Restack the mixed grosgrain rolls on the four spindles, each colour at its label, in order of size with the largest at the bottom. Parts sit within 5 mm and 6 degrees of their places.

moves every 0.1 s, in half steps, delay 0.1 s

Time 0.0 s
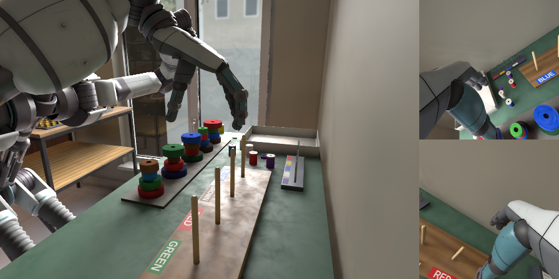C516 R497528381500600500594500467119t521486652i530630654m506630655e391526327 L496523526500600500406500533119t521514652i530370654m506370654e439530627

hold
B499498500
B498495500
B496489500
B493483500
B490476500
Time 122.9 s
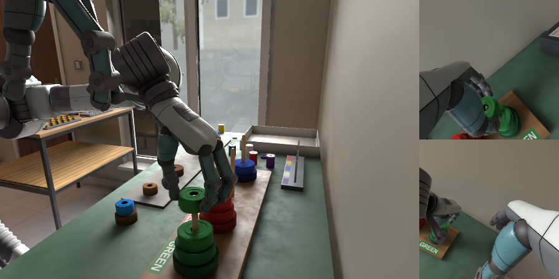C516 R456508328500600500594500466119t521486652i530630654m506630655e351518286 L493562356500600500413500549048t522478653i530410654m506408654e451530481

L500552500e502522502
L500540500
L500524500500500500500
L500516500
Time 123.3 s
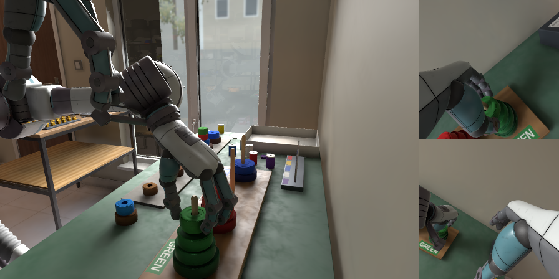C516 R456508328500600500594500466119t521486652i530630654m506630655e351518286 L493569356500600500413500549048t522478653i530410654m506408654e451534482

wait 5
Lt500491499i500505499m500504499
L500500500t500501500i500501500m500501500
Li500499500m500499500
hold
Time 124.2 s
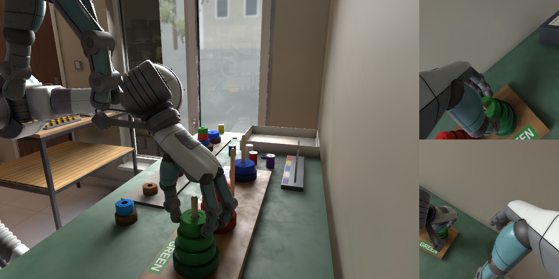C516 R456508328500600500594500466119t521486652i530630654m506630655e351518286 L493570356500600500413500549052t521480653i530409654m506407654e451534482

Lt501500500i500499500m500499500
L500494500t500501500i500499500m500499500
L498476502t500505500i500494500m500495500
L499452510t500509500i499488500m500490500
L500426532500498500500t500510500i499487500m500489500e499460522
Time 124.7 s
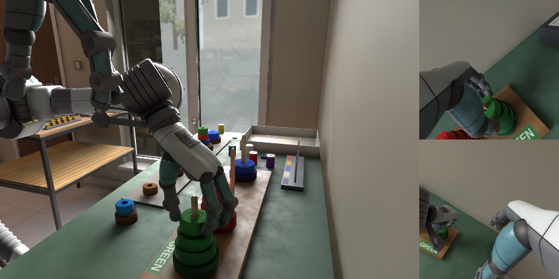C516 R456508328500600500594500466119t521486652i530630654m506630655e351518286 L493567356500600500413500549058t521483653i531405654m505403654e451533482

L500414561500494500500t500506500e498454547
L499428591500492500500t500502500e497462573
L500456611500492500500
L499478621500492502500
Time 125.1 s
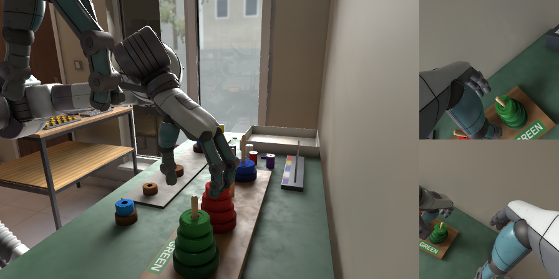C516 R456508328500600500594500466119t521486652i530630654m506630655e351518286 L493553369501600500411501546075t521490653i530395654m505394654e451526496

L500486623502490502500e487498606
L500494623502490502500e483500605
L500500623502490502500e478508610
L498508625500492502500e473510606
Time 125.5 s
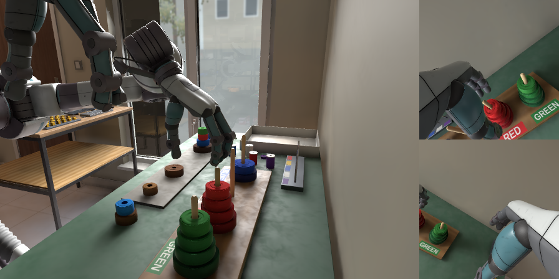C516 R456508328500600500594500466119t521486652i530630654m506630655e351518286 L493550394501600500408501540075t521490653i530394654m505394654e448527517

L500510625500492502500
L500514623502490502500
L500514623502490502500
L497514621502490500500e453512603
